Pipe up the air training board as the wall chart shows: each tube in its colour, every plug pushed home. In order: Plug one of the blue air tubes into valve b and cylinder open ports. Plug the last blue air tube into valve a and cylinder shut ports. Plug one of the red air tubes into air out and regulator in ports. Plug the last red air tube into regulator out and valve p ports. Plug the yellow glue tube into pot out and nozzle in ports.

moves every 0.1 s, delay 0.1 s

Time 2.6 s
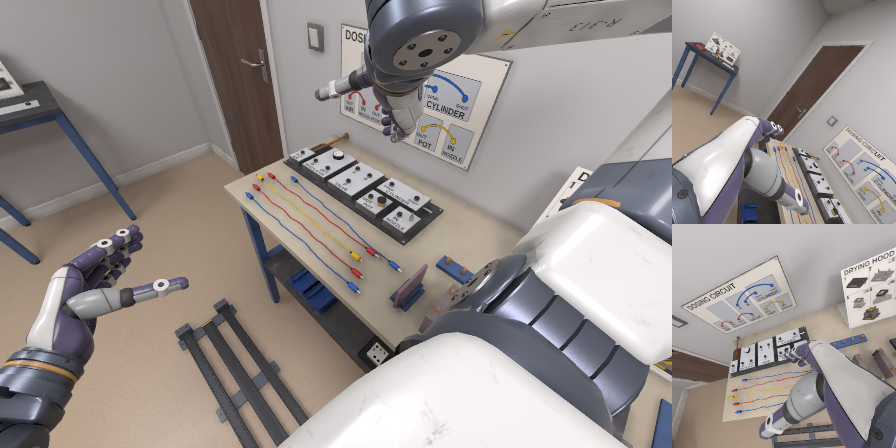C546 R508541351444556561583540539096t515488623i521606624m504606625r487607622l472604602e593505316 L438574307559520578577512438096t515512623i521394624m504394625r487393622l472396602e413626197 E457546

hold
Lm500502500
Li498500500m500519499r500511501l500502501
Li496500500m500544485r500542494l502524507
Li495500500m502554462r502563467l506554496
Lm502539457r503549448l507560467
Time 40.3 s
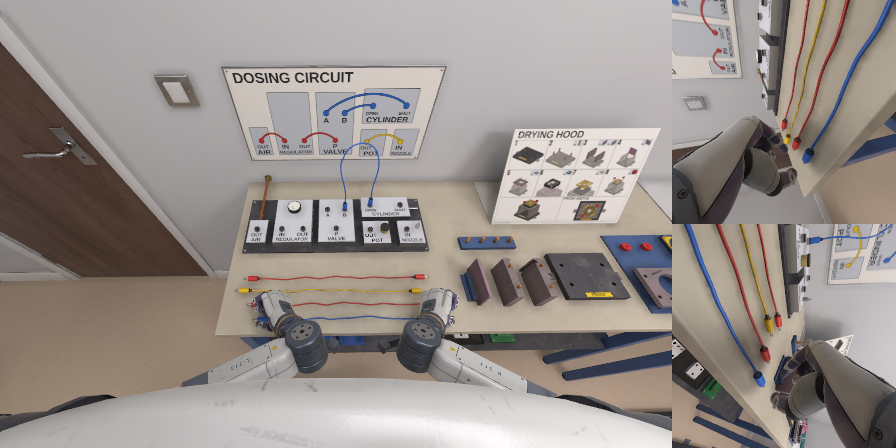C555 R572677306573568502498500600014t515526624i515567626m506543574r490540566l478539560e604621236 L453677304427568498502500400014t515473624i515432625m506456574r490460566l479461560e416630241 E500555

R504518500 L500517500
R499514500 L499513500
R495508500 L499508500
R492503500 L500505500500501499500
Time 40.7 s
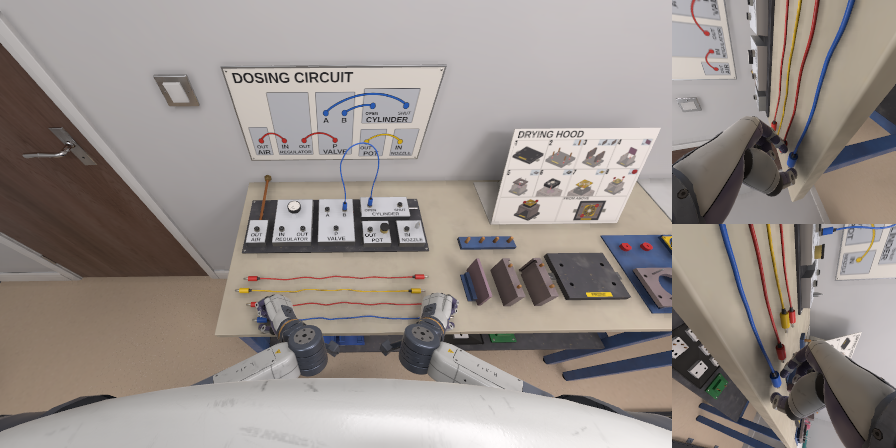C555 R574685306573568501499500600014t515526624i515567626m506543574r490540566l478539560e602622236 L453684304427568499502500400014t515473624i515432625m506456574r490460566l479461560e418631240 E500555

R491501500
R493501500 L500502499
L500501500
R499500500t501500501 Lt501495499i501505499m500500499r500499499l500500499
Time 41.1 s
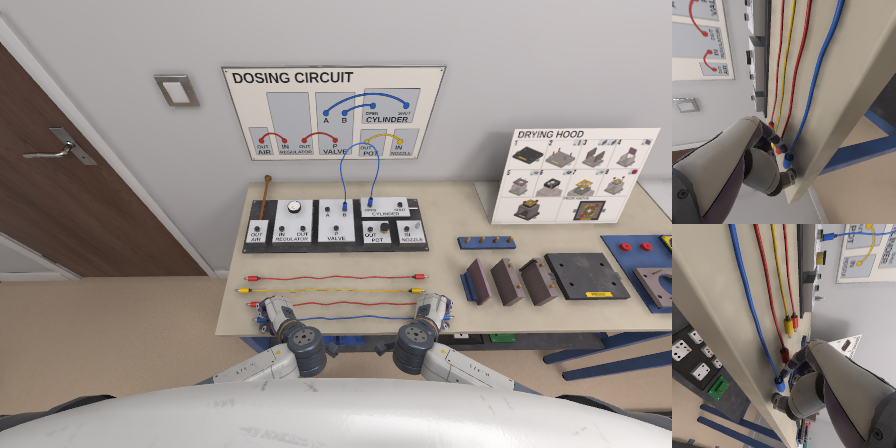C555 R571685306573568501499500600014t514526624i515567626m506543574r490540566l478539560e600623236 L453685304427568499501500400014t515473624i515432625m506456574r490460566l479461560e418631240 E500555

Lt501491498i501509498m500500497r500500497l500500497
Lt501488497i501512497
Lt501491498i501509498m500500497r500500497l501500497
Rt501506500i501494500 Lt500497500i500503500m500500497r500500497l501499497
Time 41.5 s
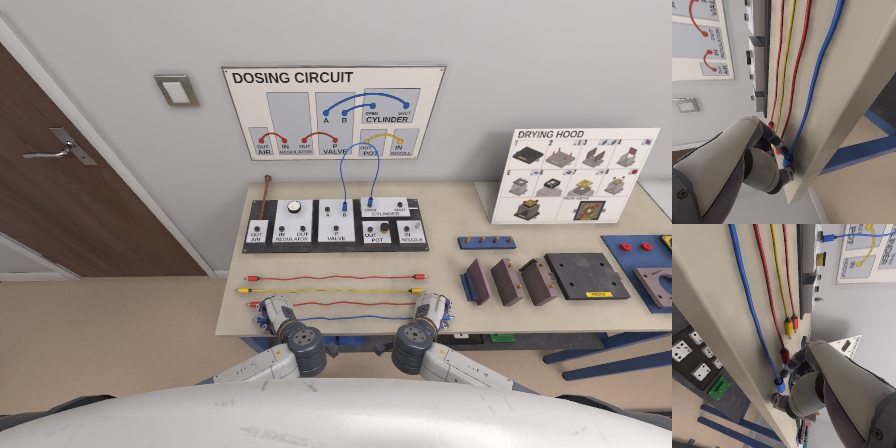C555 R571685306573568501499500600014t514527625i515567626m506543574r490540566l478539560e600623236 L453685304427568499501500400003t515466622i516439623m506457571r490460563l479461557e418631240 E500555

Lt500500501i500500501m500500497r500500497
Rt501507500i501494500 Lt500499500i500501500m500500497r500500497l500500498
R500501500t500506500i500493500 Lt500499500i500501500m500500497r500499498l500500498
Rt500506500i500493500 Lt501498499m500500497l500499498
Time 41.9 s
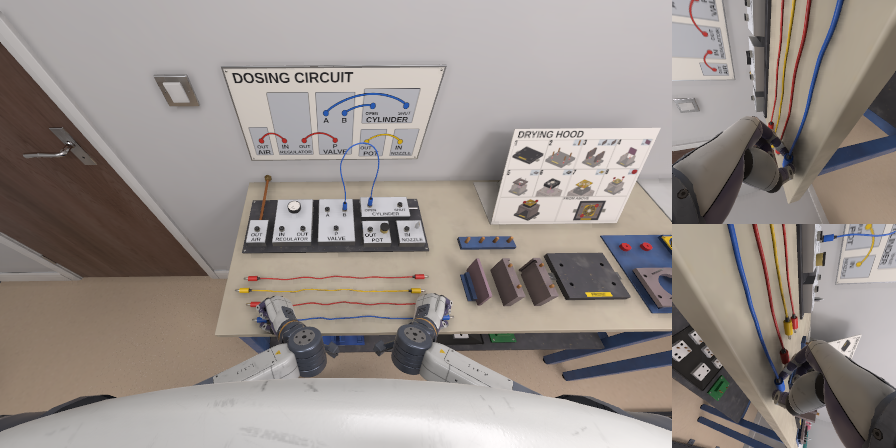C555 R571685306573568501499500600006t515532625i515563626m506543574r490540566l478539560e600623236 L453685304427568499501500400004t515466623i516439624m506456568r490460560l479460554e418631240 E500555

Rt501503499i501495499 Lt501499500m500499498
Rt501506498i501493498r500500499l501500499 Lt501498499r499499499
Rt501510496i502489496m500500497r500500497l501500497 Lt501497499i501503499m500499499l500499499
Rt501513496i502486495 Lt501495499i501504499r500499498
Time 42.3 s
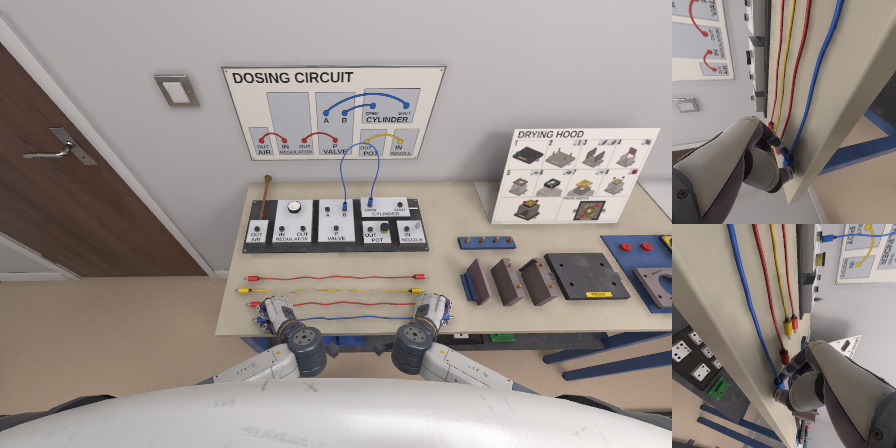C555 R571685306573568501499500600002t515535625i515560626m506543574r490540565l479539559e600623236 L453685304427568499501500400004t515466623i516439624m507455565r490459558l479459552e418631240 E500555

Rm500500497r500500497l501500497 Li501505498m500500499
Rm500500497r500500497l501500497 Lt501494498m500500499r500499499l500500499
Rm500500497r500500497 Lt501492498i501507498m500500499r500499499
Rm500500497r500500497l500500498
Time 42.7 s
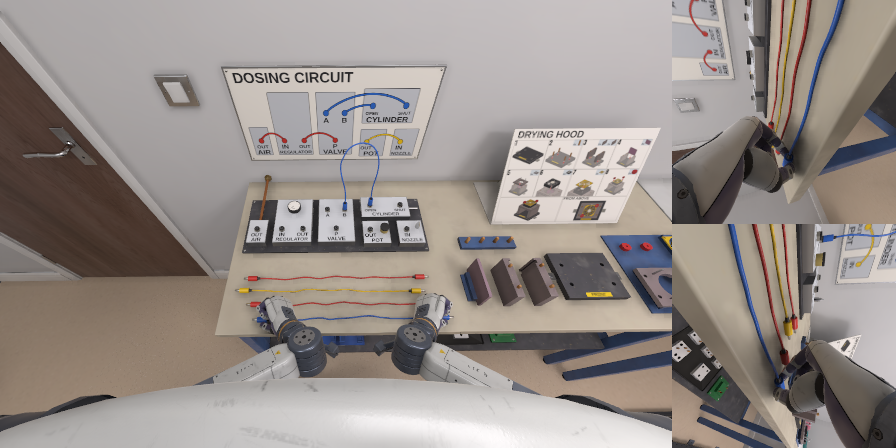C555 R571685306573568501499500600002t515535624i515560626m506544570r490540562l479539556e600623236 L453685304427568499501500400003t515465623i516439624m507455564r490458557l478458551e418631240 E500555

Rm500500497r500501497l500500498 Lt501493498m500500499
Li501508498
Rm500500497r500501498l500501498 L500500500t501493498
R500498500 L500497500
R500493500500500501500 L500493501500499499500t501494498i501506498
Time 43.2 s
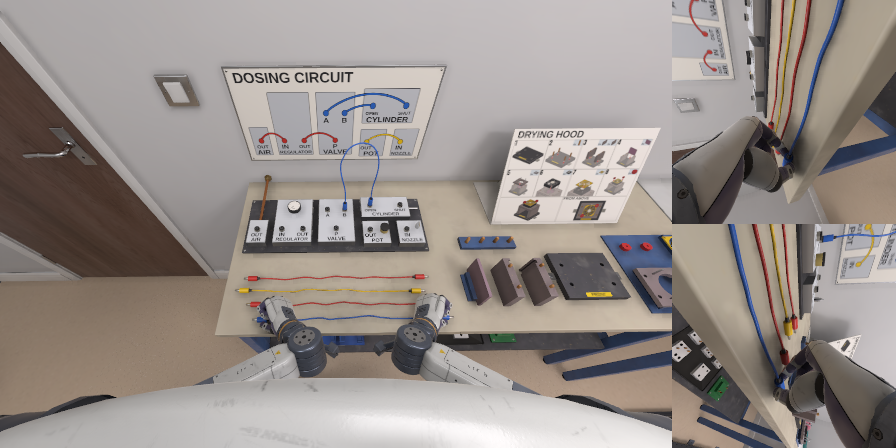C555 R571685306573568501499500600002t515535625i515560626m507544566r490541558l479539553e600623236 L453685304427568499501500400002t515465623i516440624m507455563r490457556l478459551e418631240 E500555

R500486502501501503500t501510497i502489496m500501498r499501499l500501499 L500486502501499497500t500497500i500503500m500500501
R500481504501502506500t501507498i501493498e510493502 L501480503502498494500t500499500i500502500m500500502r500500501l501500501
R499477506503503510500t501506498i501494498m500500501r500501500l500501501 L502476506503497491500t500498500m500500503r500501502l501501502
R500475509504505513500r500501502 L503475509503497487500t500496499i501504499
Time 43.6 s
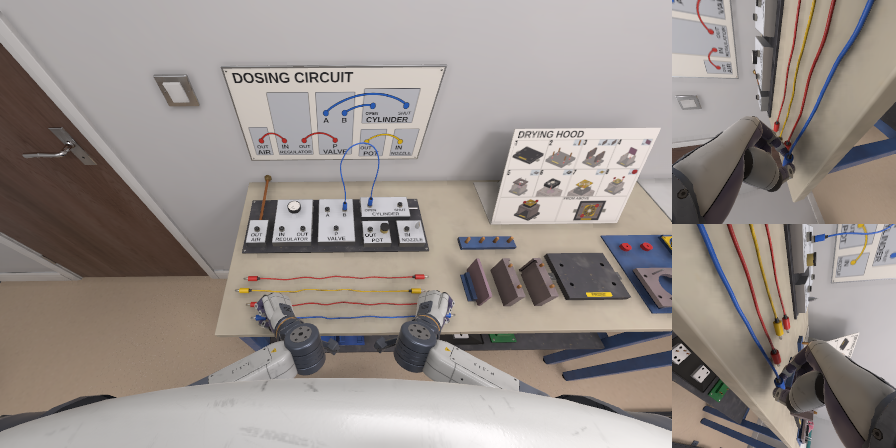C555 R570679307569572501501498600003t515534625i516560626m507545563r490541557l478541551e604621236 L453679305432573499503502400004t515466624i515439625m507455564r490457557l479459551e416630239 E500555

R499475513505506516500m500500503l501500502 L505475512504496484500m500501502r500500502
R499476517505506517500 L505477515504495483500l500500501
R498477521505506518500 L507478519504495482500e496499505
R499478527505506518500 L508478525505495482500e498499509
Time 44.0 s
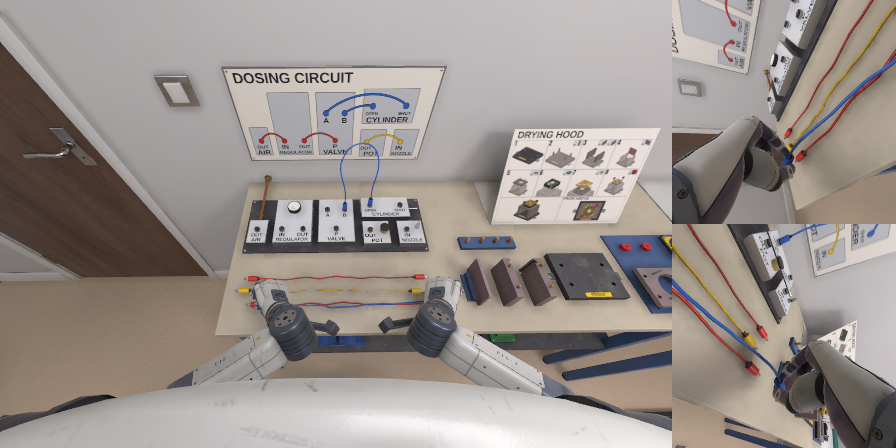C555 R569669313550586501510493599003t515534624i516560626m507544566r490542559l479541553e608618236 L456669311450587500510506401003t515465624i516439625m507456566r490458559l479459553e413629240 E500555

R499480532505506518500 L510479530504495482500e503501512
R498481536505506518500 L511481534504495482500e507502514
R498483540504506518500 L512483537504495481500e510502516
R498485542504506518500 L513485539504495481500e512502518
